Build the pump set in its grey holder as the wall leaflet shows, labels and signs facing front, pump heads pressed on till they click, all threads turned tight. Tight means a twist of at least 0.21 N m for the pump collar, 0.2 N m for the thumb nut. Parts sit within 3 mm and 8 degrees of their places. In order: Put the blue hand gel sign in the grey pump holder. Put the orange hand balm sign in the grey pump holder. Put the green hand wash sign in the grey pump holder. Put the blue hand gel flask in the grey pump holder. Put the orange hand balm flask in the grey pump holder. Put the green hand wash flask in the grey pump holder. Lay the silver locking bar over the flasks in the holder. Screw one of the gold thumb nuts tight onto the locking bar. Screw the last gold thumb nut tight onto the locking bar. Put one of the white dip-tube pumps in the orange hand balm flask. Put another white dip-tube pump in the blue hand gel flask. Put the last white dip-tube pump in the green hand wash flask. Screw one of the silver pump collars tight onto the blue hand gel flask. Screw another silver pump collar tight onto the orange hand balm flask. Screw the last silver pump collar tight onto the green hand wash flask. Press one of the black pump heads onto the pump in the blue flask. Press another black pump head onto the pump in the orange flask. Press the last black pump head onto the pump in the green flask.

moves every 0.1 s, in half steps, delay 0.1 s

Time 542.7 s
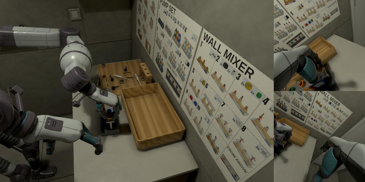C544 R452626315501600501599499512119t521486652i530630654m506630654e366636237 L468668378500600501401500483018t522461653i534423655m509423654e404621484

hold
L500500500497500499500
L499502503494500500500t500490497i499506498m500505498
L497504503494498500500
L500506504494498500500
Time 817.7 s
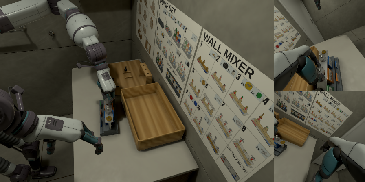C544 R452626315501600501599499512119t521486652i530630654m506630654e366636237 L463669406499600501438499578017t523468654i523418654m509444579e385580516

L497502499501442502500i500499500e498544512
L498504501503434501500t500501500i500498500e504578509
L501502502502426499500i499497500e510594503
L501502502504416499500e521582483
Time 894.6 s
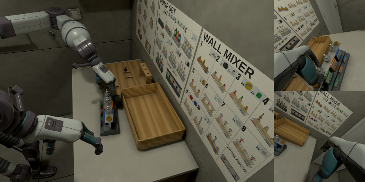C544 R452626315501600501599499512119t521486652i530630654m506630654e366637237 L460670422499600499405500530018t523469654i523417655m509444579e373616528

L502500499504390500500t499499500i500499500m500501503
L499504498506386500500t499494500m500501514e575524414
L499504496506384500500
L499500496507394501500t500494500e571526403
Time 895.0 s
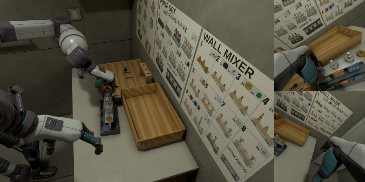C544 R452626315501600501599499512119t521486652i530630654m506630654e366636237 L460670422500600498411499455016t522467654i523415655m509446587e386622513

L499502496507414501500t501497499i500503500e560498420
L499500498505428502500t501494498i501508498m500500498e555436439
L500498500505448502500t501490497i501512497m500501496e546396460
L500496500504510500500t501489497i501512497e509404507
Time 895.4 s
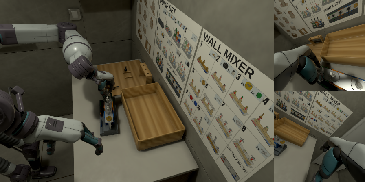C544 R452626315501600501599499512119t521486652i530630654m506630654e366636237 L460670421500600498451499413013t521465653i523416655m509445591e396613501

L499498503502574499500m500500496
L498496505500610500500m500500496e440460591
L498498505497616499500m500500496
L501496502496614500500m500500496e423478593
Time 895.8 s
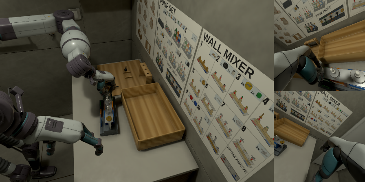C544 R452626315501600501599499512119t521486652i530630654m506630654e366637237 L460670422499600501415500448012t522464653i523417654m509446586e387604515

L502496499495610498500
L502494499495600498500m500500496e436480567
L502496499495588498500e452474547
L503494501495580498500m500499497
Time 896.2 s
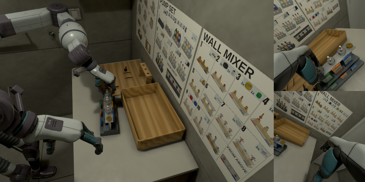C544 R452626315501600501599499512119t521486652i530630654m506630654e366637237 L460670422499600502402499519013t522464653i523417654m509446582e376600528

L502494499495574498500e475484523
L502496499496568500500
L504494499496564500500
L504494499496536500500t500494499i501505499
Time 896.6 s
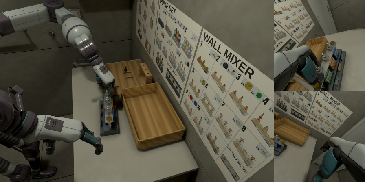C544 R452626315501600501599499512119t521486652i530630654m506630654e366637237 L460670422500600502424499565013t522465653i523417654m509445580e373598530

L502496499498488501500t500499500i500499500e493534505
L499498498500450500500t499500500e493560503
L499500498500432500500i500498500e496582495
L500500500500418500500t501500500e508594482
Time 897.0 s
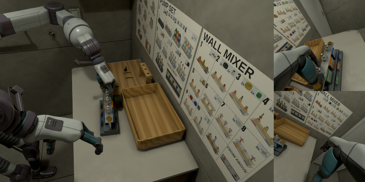C544 R452626315501600501599499512119t521486652i530630654m506630654e366636237 L460670422500600500417500555016t521467654i523416654m509445580e372608531

L501502502503408501500i500498500
L500506500504398500500t501502499i499497500
L501498497504390499500t500498499i500499500m500501507
L499502496504384500500t499499500i500503501m499501513
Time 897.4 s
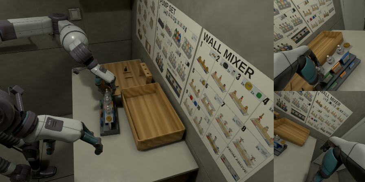C544 R452626315501600501599499512119t521486652i530630654m506630654e366637237 L460670422499600499400499492018t522468653i523414654m509445580e379619522

L499500498506382500500t499501500i500504500
L501500497507396501500i500504500e568528401
L499502496507416501500t500498500e557492421
L499498496505430502500t501493499i501506499m500500499e554428442
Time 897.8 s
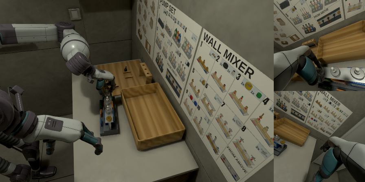C544 R452626315501600501599499512119t521486652i530630654m506630654e366637237 L460670422500600498428498430017t521468653i523416655m508446592e389624508

L497496499505440502500t501489498i501510498m501500496e549400455
L498496501504464500500t501489497i502513497
L498498501503486501500m500500496e510476487
Lt501490498m500500496
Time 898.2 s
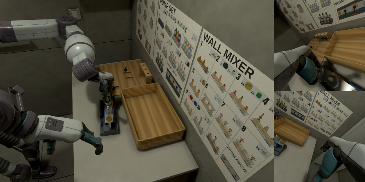C544 R452626314501600501599499512119t521486652i530630654m506630654e366637237 L460670421501600500462500408013t521464653i523417655m509446589e398611499

Lm500500496
L498498501500514500500m500500496
L498496501500556500500
L498496501500594500500m500500496e455466576
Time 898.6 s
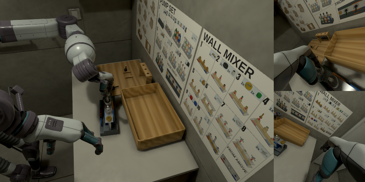C544 R452626315501600501599499512119t521486652i530630654m506630654e366636237 L460670421500600500459500409013t522465653i523418655m509446584e398610499

L496496501497612499500
L499496503496616500500e426474599
L499496503495616498500m500499498e421480594
L500494500495610498500
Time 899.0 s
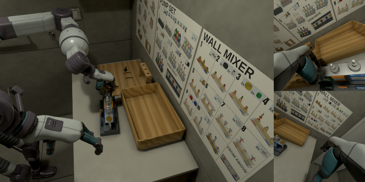C544 R452626315501600501599499512119t521486652i530630654m506630654e366636237 L460670422499600501405499468013t522465653i523418655m509446581e383602520

L500496500494600496500e436482565
L502494499494590496500e450472548
L502494499495582498500
L502494499496574500500
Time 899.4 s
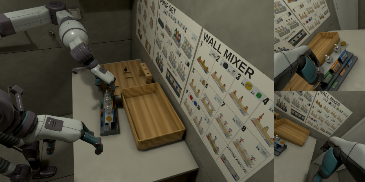C544 R452626315501600501599499512119t521486652i530630654m506630654e366636237 L460670422500600502404499528014t522465653i523418655m509445579e375599528

L504492500496568500500e486490512
L504492499496562500500t499490498i501511498e493494505
L504492499496526500500t500495499i501505499e493516505
L502496499497478499500t500499500i500499500e491544506
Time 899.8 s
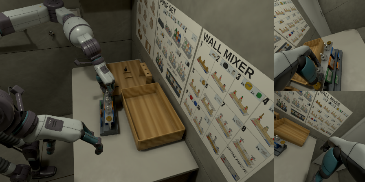C544 R452626315501600501599499512119t521486652i530630654m506630654e366636237 L460670422500600501431499572014t522466653i523419655m509445579e373598530

L498498501498444501500t500499500i500498500e493564503
L500498500500430500500t500500499i500498500e500580494
L500500500502418499500i500499500e511592478
L500502500504406499500t500502500i499498500
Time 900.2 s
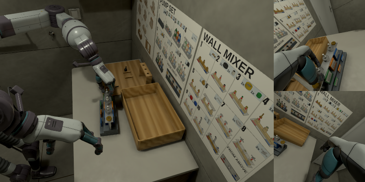C544 R452626315501600501599499512119t521486652i530630654m506630654e366637237 L460670422499600500409499541016t522467653i523416655m509445579e372614529

L500502500504396499500t500503500i499496500
L502500499504388500500t499500500i499501499m500501514
L501500497504384500500t499495500i500501500
L500500496506386500500i500501500e578528400
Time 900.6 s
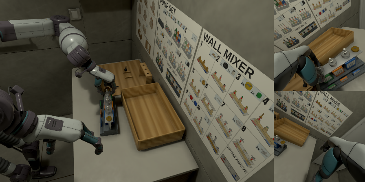C544 R452626315501600501599499512119t521486652i530630654m506630654e366636237 L460670422499600498405499468018t522468653i522414655m509446586e383622516

L499500498507402501500i500499500
L501498497507420501500t501499499i501503499e557478427
L499498498505430502500t501496499i501508499m500500498e555416443
L500494500504464500500t502492498i502512498m500501496e536390472
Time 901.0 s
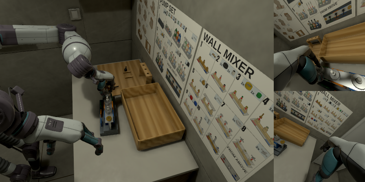C544 R452626315501600501599499512119t521486652i530630654m506630654e366636237 L460670421500600498445499417014t521465653i523414655m509446593e395617502

L501496502502532499500t502490498i501512498e495416526
L499496503500590500500t502491498i501510498m500500496
L497496503498612501500t501493498i501509498m500500496e436466593
L499496503497616499500t500492498i501510498m500500496
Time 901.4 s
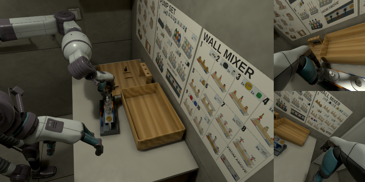C544 R452626314501600501599499512119t521486652i530630654m506630654e366637237 L460670421499600501423500436012t523464653i523416655m509446588e390605512

L500496500495614498500t499491498i502511498m500500496e423482592
L502498499495608498500t498490497i502512497m500500496
L501496497495596498500m500500496e440486561
L502496499495586498500t497489497m500500496e453474545
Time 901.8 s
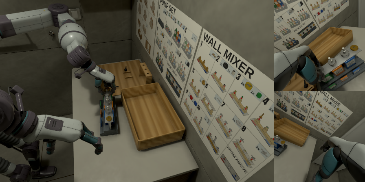C544 R452626315501600501599499512119t521486652i530630654m506630654e366637237 L460670421499600502400499508012t524464653i523417655m509446583e377601526

L503496501493580499500m500499497
L504496505496572500500e478484520
L506496504496566500500
L508496503496562500500t495492498i501507498m500499499
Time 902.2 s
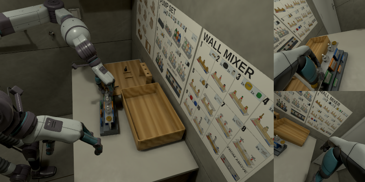C544 R452626314501600501599499512119t521486652i530630654m506630654e366636237 L459670421500600502419499558010t526463653i523420654m509445579e373597530

L509498505496522500500t498497500i500502500e493520505
L507498506498474501500t499502500i499498500m500501500e491542506
L502502506500442500500t499502500i500497500m500501501e493564503
L502502506502428499500t498501499e500584494
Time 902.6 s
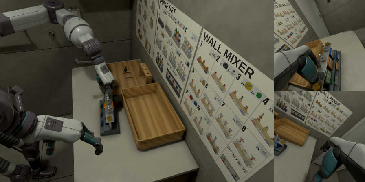C544 R452626315501600501599499512119t521486652i530630654m506630654e366636237 L460670421499600500422499562012t528465653i523420654m509445579e372605531

L501502504502416499500t498501499i500498500e513592478
L501502502503406501500t498502500i499498500
L500502500504396500500t499502500i499498500
L502500499506388500500t495501501i499497501m499500513
